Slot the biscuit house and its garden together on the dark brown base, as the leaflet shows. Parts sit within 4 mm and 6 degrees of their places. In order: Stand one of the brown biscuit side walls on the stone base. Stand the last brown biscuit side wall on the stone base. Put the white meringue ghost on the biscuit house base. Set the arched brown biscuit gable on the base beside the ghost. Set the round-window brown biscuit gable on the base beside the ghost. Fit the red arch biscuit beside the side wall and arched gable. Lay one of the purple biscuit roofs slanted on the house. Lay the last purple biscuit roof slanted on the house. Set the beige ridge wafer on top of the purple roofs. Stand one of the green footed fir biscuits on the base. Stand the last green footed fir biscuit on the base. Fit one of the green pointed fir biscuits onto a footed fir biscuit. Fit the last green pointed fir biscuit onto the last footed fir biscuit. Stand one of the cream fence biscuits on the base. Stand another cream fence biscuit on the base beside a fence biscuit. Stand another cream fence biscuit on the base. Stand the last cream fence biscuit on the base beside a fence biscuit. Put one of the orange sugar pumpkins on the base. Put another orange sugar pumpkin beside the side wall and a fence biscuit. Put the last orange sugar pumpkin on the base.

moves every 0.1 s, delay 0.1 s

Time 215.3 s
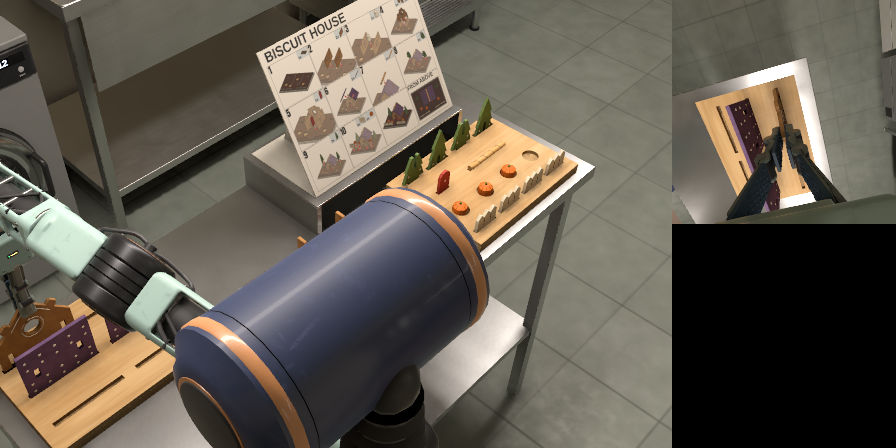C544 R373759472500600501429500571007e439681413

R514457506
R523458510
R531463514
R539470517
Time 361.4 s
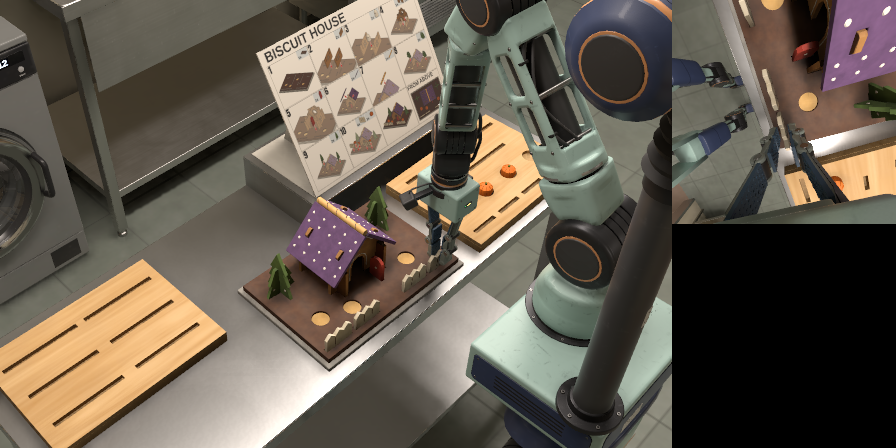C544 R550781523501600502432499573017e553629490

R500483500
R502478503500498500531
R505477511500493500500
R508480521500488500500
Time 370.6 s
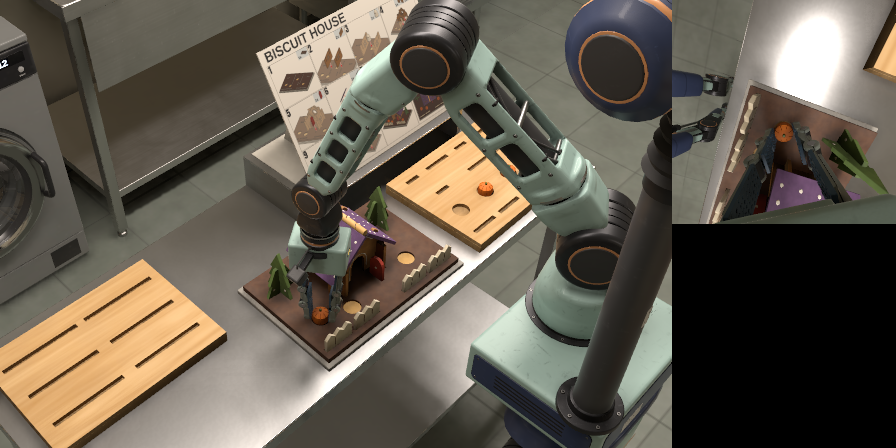C544 R494784490500600500402500519033e531636468

hold
hold
hold
R500496500
R500490500
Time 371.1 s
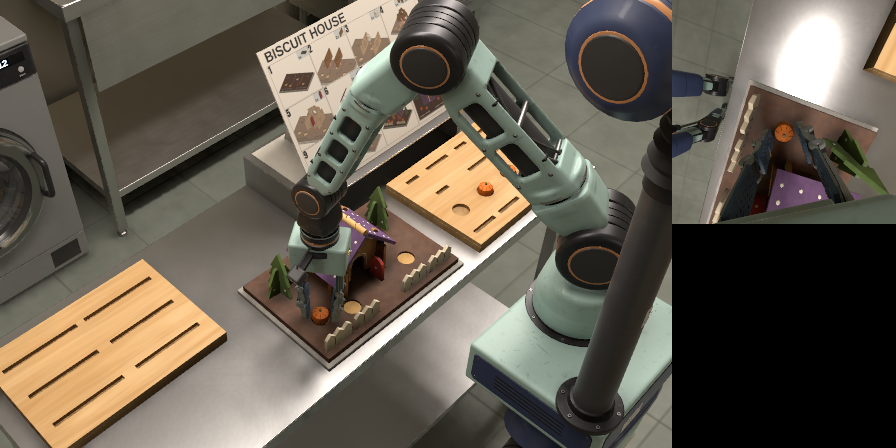C544 R494784490500600500402500519041e531636468

R501480500
R501471501500499500507
R503460503500496500500
R507452507500493499500
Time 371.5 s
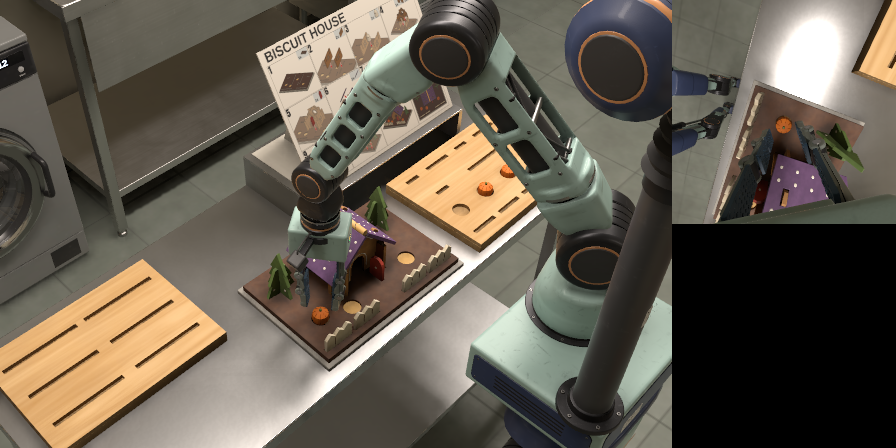C544 R494774490499600500402499517045e536631466

R513451512500491499500
R518454517500490499500
R525462524500490499500
R529470529500489499500
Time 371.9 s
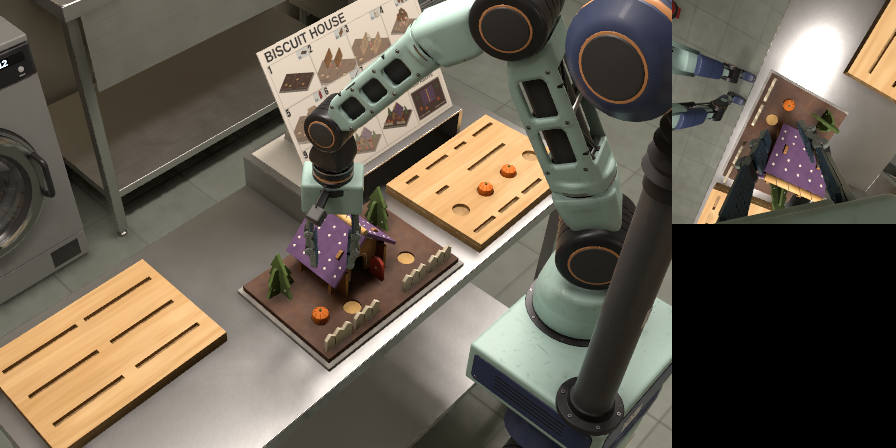C544 R500753496499600500400499504048e552621464

R534480534500488499500
R537489536500489499500
R539497538500489499500
R539502539500489499500
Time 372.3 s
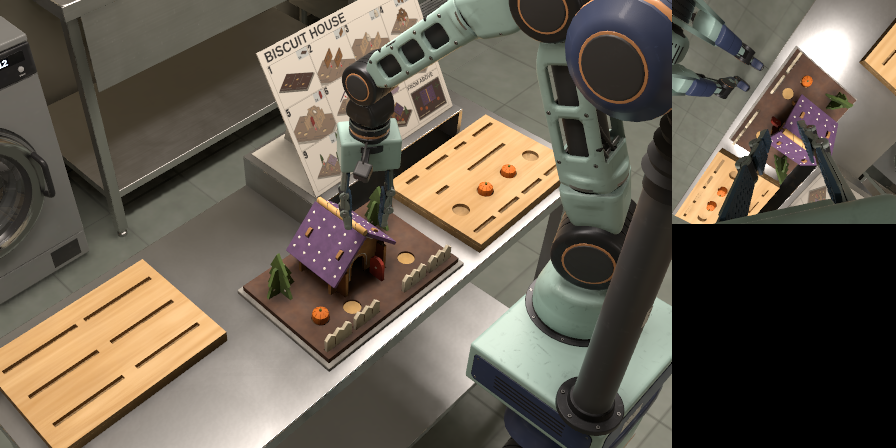C544 R515745511499600500401499487048e565616466

R539506538500489500500
R538510538501488500500
R538513537501488499500
R538514537501489499500
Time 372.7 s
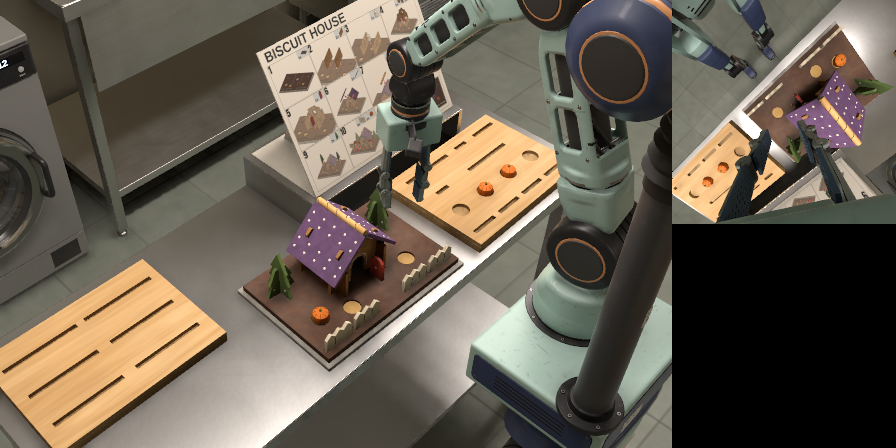C544 R532748528499600500405499469048e567617472

R537514537501489500500
R537515538501488500500
R537515537500488499500
R537515537501489499500
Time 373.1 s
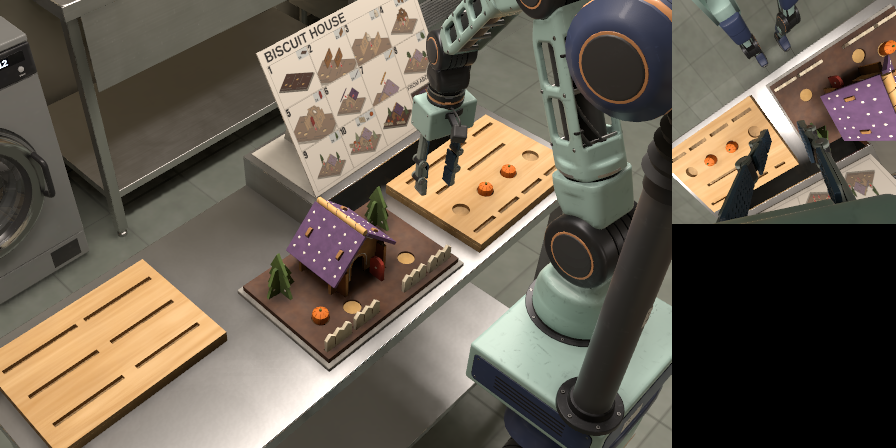C544 R549755544499600500412499453048e568620484

R537515537501489500500
R538515537501489500500
R537516536501489500500
R535519535501489500500
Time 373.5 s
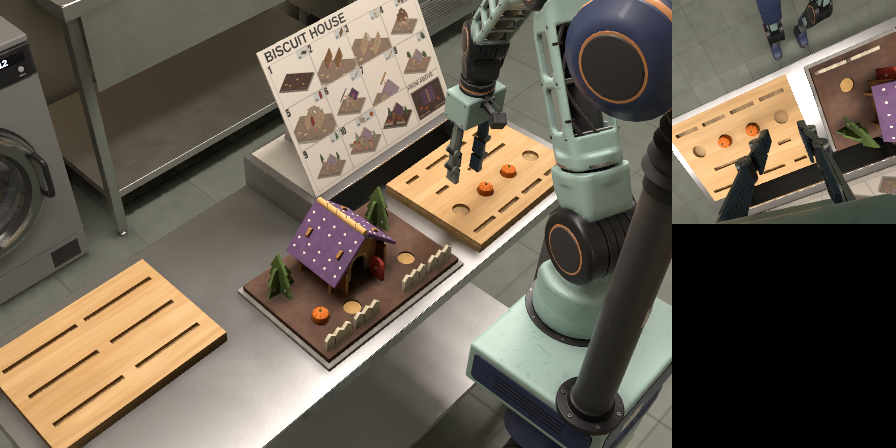C544 R566762561499600500421499439048e572626498

R531524531501491499500
R525527525501494499500
R514524515501497500500
R505517506
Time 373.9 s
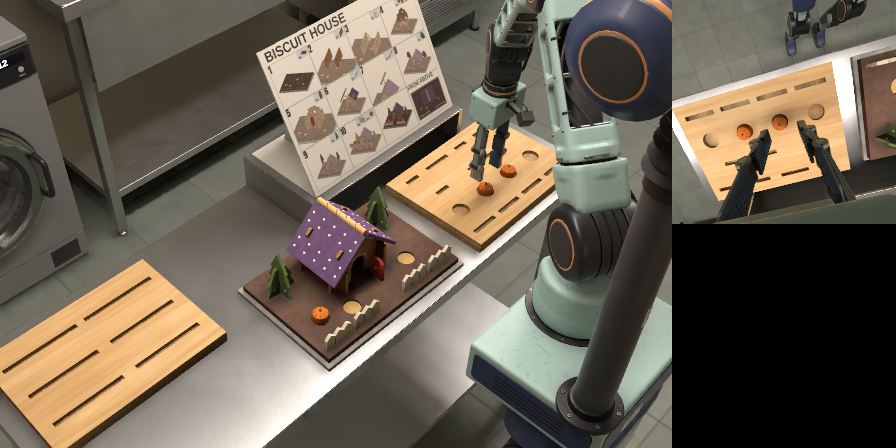C544 R578772573500600499429499430048e577636512

R501510501
R500505500
R500503499
hold
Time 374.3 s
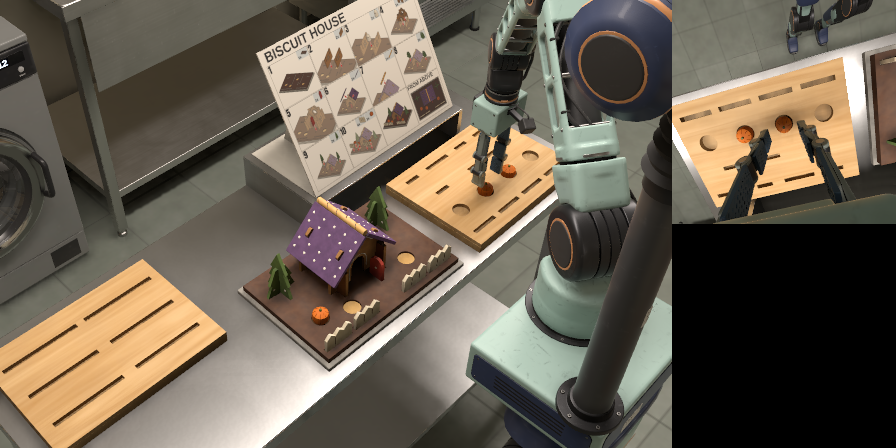C544 R579776574500600500429500430048e578639516

hold
hold
hold
R500505500
R500511500
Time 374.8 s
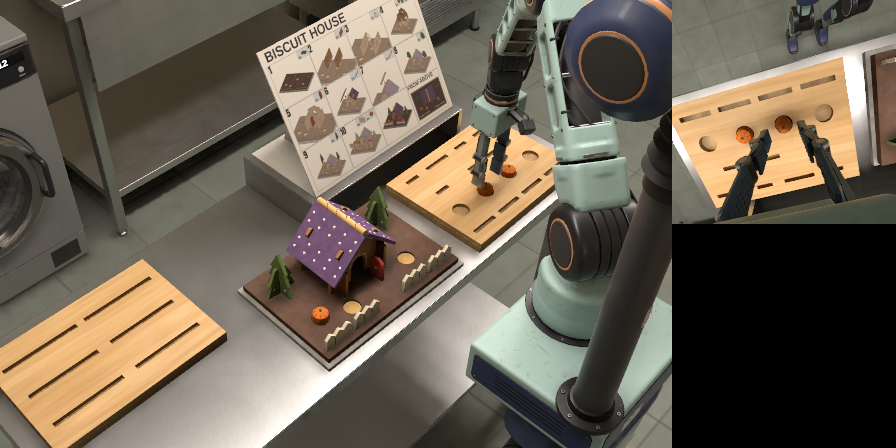C544 R579777574500600500429500430048e578639516

R500515500
R500516500
R500513500
R500507500
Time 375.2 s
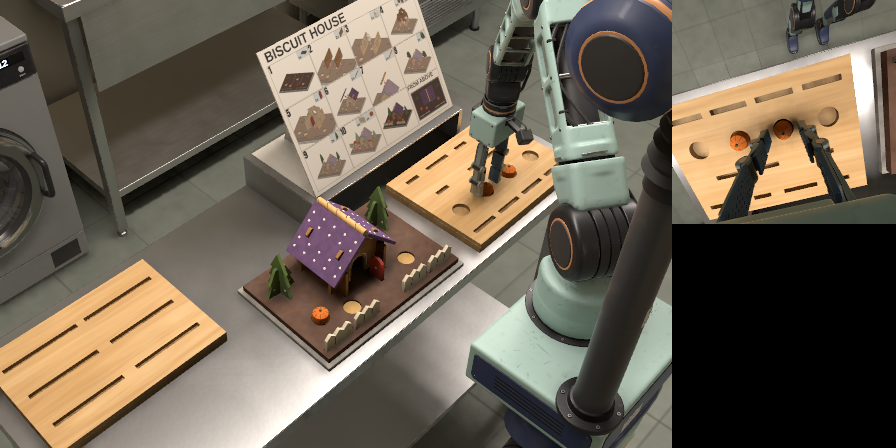C544 R579783574500600500429500430048e578643519

R500503500
hold
hold
R500500500500499500481
